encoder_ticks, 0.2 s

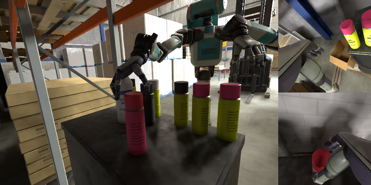R joints 58 40 -27 43 25 -56 72, 709 -553 208, 46 20 -87, 34 -94 -4, 84, tips 15 -2 122, 21 97 121, 4 97 123, -12 97 120, -28 96 102. L joints 69 13 -71 102 35 -99 73, 517 -66 256, 0 0 -100, -100 0 0, 93, tips 15 10 122, 21 -103 119, 4 -105 123, -13 -106 119, -28 -101 98. Torso joints 679. Camera 1119 -516 294, -98 -3 -21, -2 100 -7
2713,2497,1739,2537,2332,1412,2870,84,15,-2,122,21,97,121,4,97,123,-12,97,120,-28,96,102,2832,2201,1245,3210,2444,917,2883,93,15,10,122,21,-103,119,4,-105,123,-13,-106,119,-28,-101,98,679

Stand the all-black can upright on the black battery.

2741,2520,1710,2575,2354,1360,2877,85,15,-3,122,21,97,122,4,97,123,-12,98,120,-29,96,102,2833,2201,1246,3210,2445,916,2883,93,15,10,122,21,-103,119,4,-105,123,-13,-106,119,-28,-101,98,678
